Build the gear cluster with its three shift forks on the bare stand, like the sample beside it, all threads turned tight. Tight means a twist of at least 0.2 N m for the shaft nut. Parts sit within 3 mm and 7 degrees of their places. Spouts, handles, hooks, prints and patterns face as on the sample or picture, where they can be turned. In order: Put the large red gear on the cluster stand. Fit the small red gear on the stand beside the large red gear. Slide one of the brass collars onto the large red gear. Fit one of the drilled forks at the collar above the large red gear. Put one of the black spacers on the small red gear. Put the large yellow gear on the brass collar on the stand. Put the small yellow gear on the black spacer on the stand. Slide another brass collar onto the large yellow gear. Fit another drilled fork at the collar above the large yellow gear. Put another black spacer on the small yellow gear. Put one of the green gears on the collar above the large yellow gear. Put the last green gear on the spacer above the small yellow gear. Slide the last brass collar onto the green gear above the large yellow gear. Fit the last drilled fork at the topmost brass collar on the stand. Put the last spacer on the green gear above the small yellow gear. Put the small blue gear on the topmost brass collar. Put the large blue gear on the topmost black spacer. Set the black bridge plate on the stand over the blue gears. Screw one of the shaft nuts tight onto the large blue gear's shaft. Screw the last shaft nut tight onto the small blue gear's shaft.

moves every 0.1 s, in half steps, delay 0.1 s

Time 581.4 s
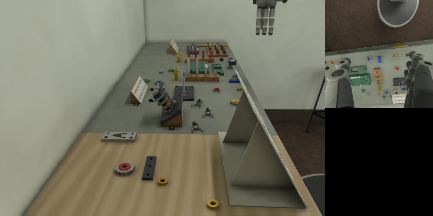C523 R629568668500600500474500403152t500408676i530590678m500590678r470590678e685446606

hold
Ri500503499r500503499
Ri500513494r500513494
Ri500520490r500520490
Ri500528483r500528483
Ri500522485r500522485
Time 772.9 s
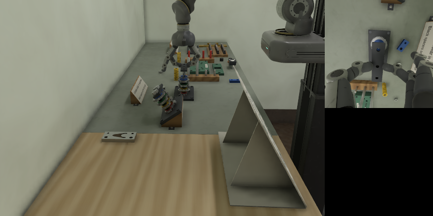C523 R522607628501600499400501509023t500473660i530595676m500519661r470597676e568460588

hold
hold
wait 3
R499504498
R499512498500502500500
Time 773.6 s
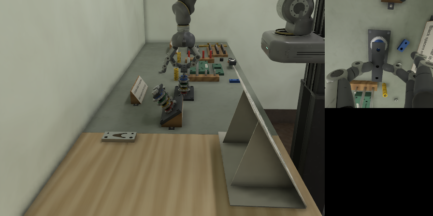C523 R522607628500600500400500509023t500473660i530595676m500519661r470597676e568460588

R499514498
R499514498
R500514500
R500514500
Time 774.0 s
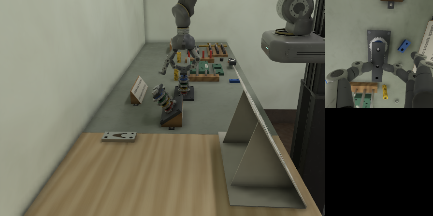C523 R522610628500600500400501510023t500473660i530595676m500519661r470597676e565462589

R500514500
R500514500
R500514500
R500510500
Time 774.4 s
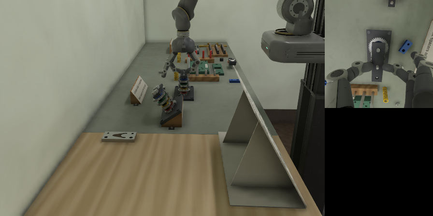C523 R522614628501600500400501510023t500473660i530595676m500519661r470597676e563464590

R500504500
hold
hold
Rt500508496m500488495
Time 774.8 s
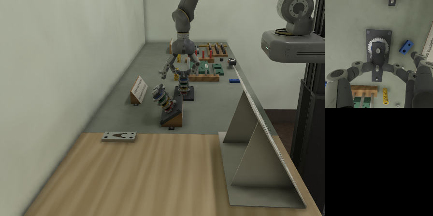C523 R522615628500600500400500510023t500473660i530595676m500519661r470597676e563464591

R500496500t500500501m500499500
R499484503500502500500t500498500m500501500
R494472507500508500500t500497500m500503500
R484468513500518500500t500494499i500507497m500509499r500507497
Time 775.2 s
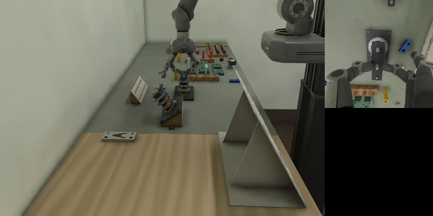C523 R521612629500600500401500513025t500472660i530595676m500520661r470597676e564463590

R477472518500526500500t500494499i500517491m500511499r500516491
R473480524500532500500t500497499i500517491r500520487
R470486527500536500500t500499499i500516490r500515489
R470496527500536500500i500513490m500501500r500512490
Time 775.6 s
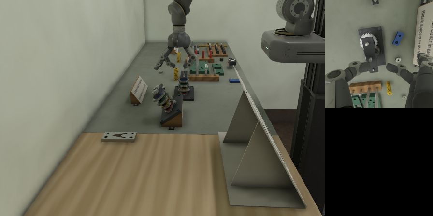C523 R515607634500600500407500536039t500467658i530613667m500530660r470616665e563464588

R470506527500536500500i500510492r500508493
R467516526500536500500i500508493r500506495
R468526528500536500500
R470536527501536502500t500501500
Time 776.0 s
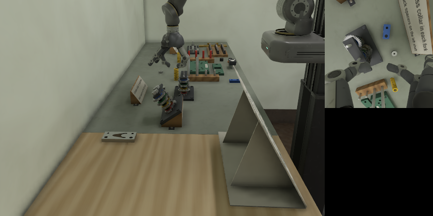C523 R508610640501600499420501560039t500467658i530623658m500530660r470624657e556472588

R470544527501534502500
R470550527501534502500i500501499
R470556527500536500500
R469560525500536500500e461566505
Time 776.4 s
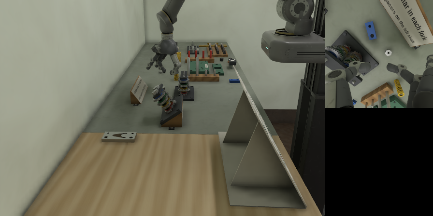C523 R502621646501600499440501580039t500468658i530624657m500530660r470624657e547484591

R471558524503532501500
R478550520503526501500
R482542515501520502500
R489530511501514502500
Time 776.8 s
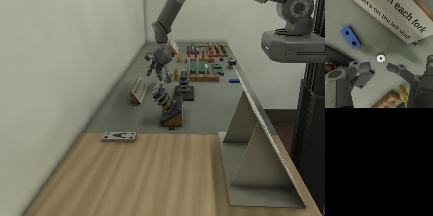C523 R496633650501600500458501591039t500468658i530625657m500530660r470624657e541497593

R493520505501508502500
hold
R500502500
hold
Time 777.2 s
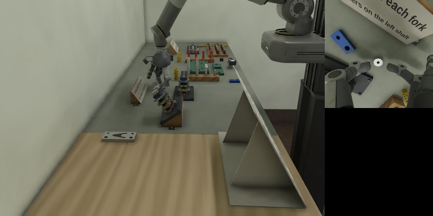C523 R495635651500600500461500592039t500468658i530625657m500530660r470624657e540500593

hold
hold
R500512500t500505500m500495500
R500522500500498500500
R502520499t500505500m500495500
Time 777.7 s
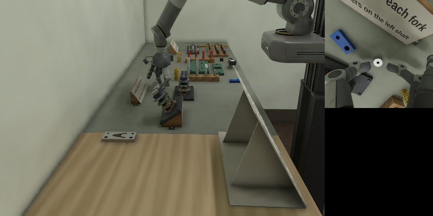C523 R495637651500600500461500592035t500470658i530625657m500528660r470624657e539501594

R500510500m500495500
Rt500503500m500495500
Rm500495500
Rt500503500m500495500
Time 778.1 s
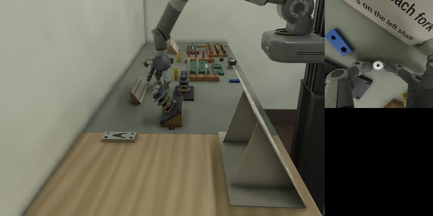C523 R495639651500600500460500592025t500474658i530625657m500522660r470624657e539502594

Rt500504500m500495500
Rt500501500m500498500
Rt500502498i500498502m500495497r500498502
Ri500495504r500496503
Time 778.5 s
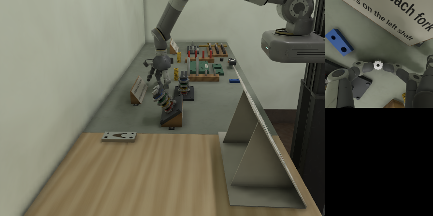C523 R495639651500600500460500592020t500475659i530624657m500519661r470624657e539502594

Rt500504498i500494505m500494497
R500498500i500494505r500497503
R502494499i500495504m500494498r500495504
R502482499t500505498i500495504m500493497r500494505
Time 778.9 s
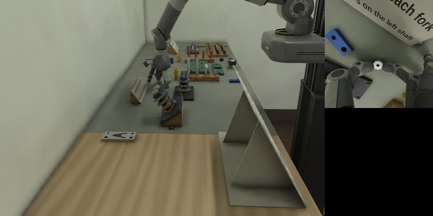C523 R496639651500600500460500592019t500475658i530618663m500518660r470620661e539501594

R504468494500496500500i500496503m500492497r500495503
R512452482500490500500t500506497i500496503m500491496r500496503
R524442469500482500500t500507497i500496503m500490496r500496503
R534434456500474500500
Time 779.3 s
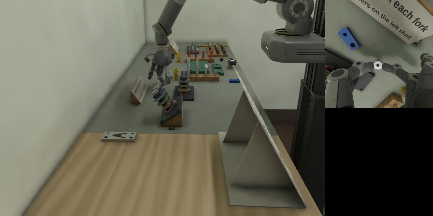C523 R498629647500600500453500589019t500475658i530613666m500518660r470614666e543492591

R542434447500468500500t500508496i500496502m500488494r500496503
R544434442499466498500
R546434441499466498500t500509496i500497502m500486493
R546434441499464498500i500497502r500498501
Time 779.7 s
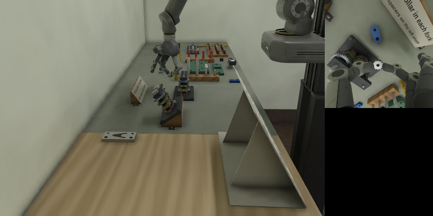C523 R508615635499600500433499574019t500476659i530609668m500518661r470610669e554473584

R546436441499464498500t500510495i500497502m500485492
R543440445499468498500i500496502m500484492r500498501e558442467
R539446451499472496500t500511494i500497502m500484491r500496502
R531456460499476496500
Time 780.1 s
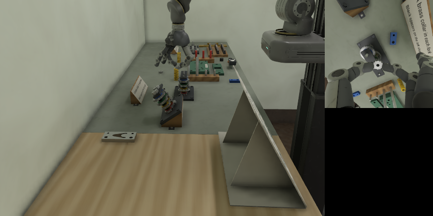C523 R517601623499600500417499555019t500476659i530605671m500518661r470607670e567459578

R525466471499482498500t500512493i500497502m500482490r500495503
R516478481499488498500
R508486488499492498500t500513493i500496502m500481489r500495502
R504494494
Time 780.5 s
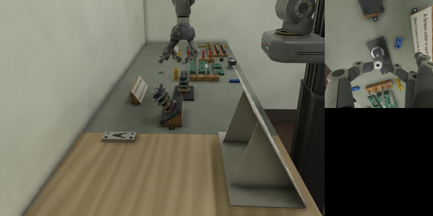C523 R521596618500600500411500546019t500476659i530602673m500518661r470602673e574454576

Rt500514492i500496502m500479488r500496502
hold
R498500501t500515492i500496502m500478487r500497502
hold
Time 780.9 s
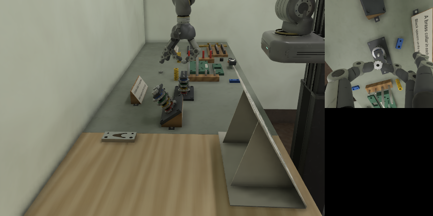C523 R521596618500600500411500546019t500476659i530598675m500518661r470598675e574454576

Ri500497501r500497501
hold
hold
R500514500
R500530500
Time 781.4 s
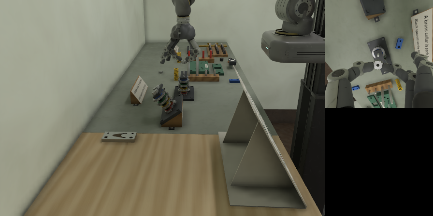C523 R521596618500600500411500546019t500476659i530595676m500518661r470595676e573455576

R500544500
R499546498
R502538499
R500526500
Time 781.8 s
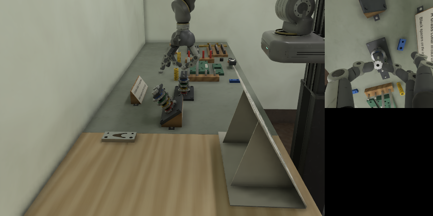C523 R521605618500600500411500546019t500476659i530595676m500518661r470595676e567459578

R500518500
R500516500
R500514500
R500512500
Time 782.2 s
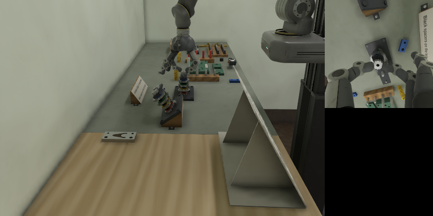C523 R521610618500600500411500546019t500476659i530595676m500518661r470595676e565461579

R500506500
hold
hold
R500502500500514500500t500517490i500499500m500474484
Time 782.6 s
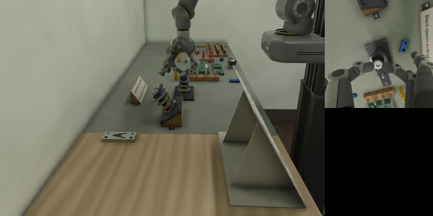C523 R521611618500600500411500546019t500476659i530595676m500518661r470595676e565462579

R500502500500532500500t500518489m500473483
R501502502500546500500
R501502502500560500500r500499501
R503502501500578500500
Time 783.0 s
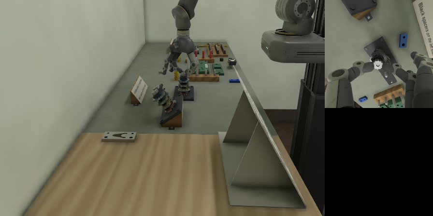C523 R521611618500600499431501573019t500476659i530594676m500518661r470595676e563463576

R503502501502592499500e485518452
R503502501502596499500
R503502501500596500500
R503502501500598500500
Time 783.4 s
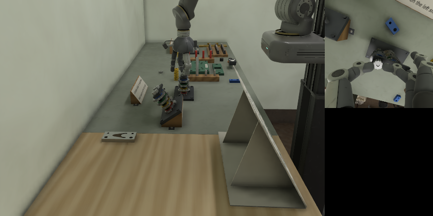C523 R522611618500600499496501600019t500476659i530594676m500518661r470594677e560467567

R503502501502598499500
R502502499502598499500e483534445
R502502499500598500500
R502502499500596500500
